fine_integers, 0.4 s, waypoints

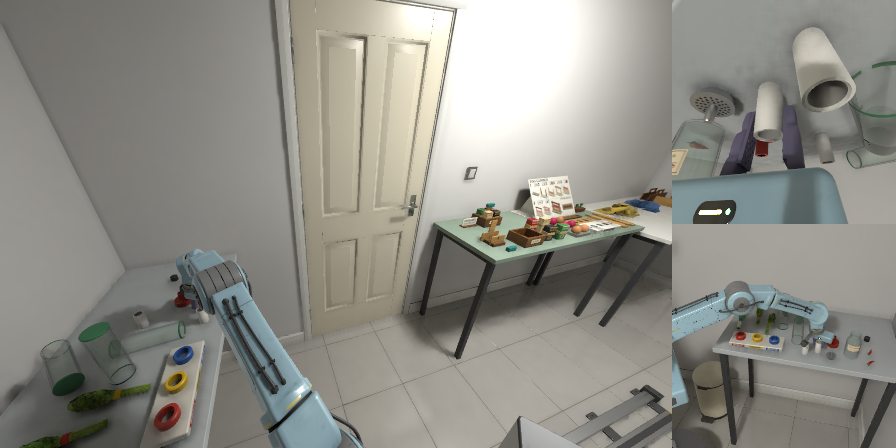R 768 -134 905, 20 12 -97, -54 84 0, 28. Base. Camera -10 107 1541, 49 -76 -43, -84 -54 0
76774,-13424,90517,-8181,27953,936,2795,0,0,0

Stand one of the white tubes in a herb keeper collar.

76562,-13089,92918,-8426,27886,965,2411,-1,1,-2
